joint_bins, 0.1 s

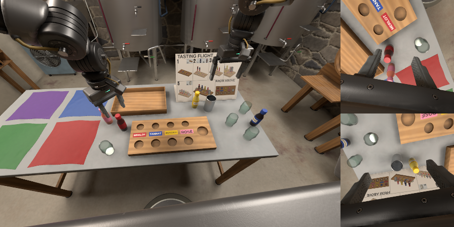R joints 131 28 -129 92 -72 34 146, 559 -297 306, 0 0 -100, 0 100 0, 110. L joints 130 19 -127 115 -55 25 -137, 477 170 246, -1 0 -100, -67 74 0, 60. Torso joints 777. Base. Camera 126 -9 618, 63 -7 -77, -12 -99 0

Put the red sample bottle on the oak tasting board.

128 128 128 129 128 128 128 255 123 129 126 123 127 125 135 139 128 128 128 128
